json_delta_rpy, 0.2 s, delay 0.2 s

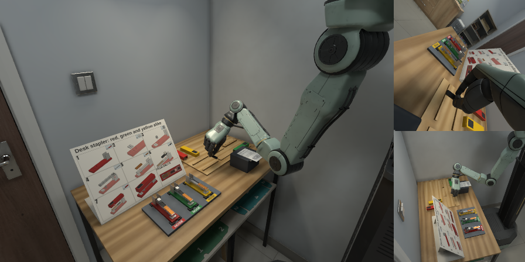R 549 -36 866, 29 1 -96, 6 100 3, 0, tips 19 43 149, 22 70 150, 8 53 80, -13 50 72. Base. Camera -30 630 1383, 66 -63 -41, -70 -71 -2

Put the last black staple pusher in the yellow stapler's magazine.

{"arm": {"position": {"x": -14.3, "y": 51.4, "z": 3.2}, "rotation": {"roll": 0.0, "pitch": -1.7, "yaw": 0.4}}}
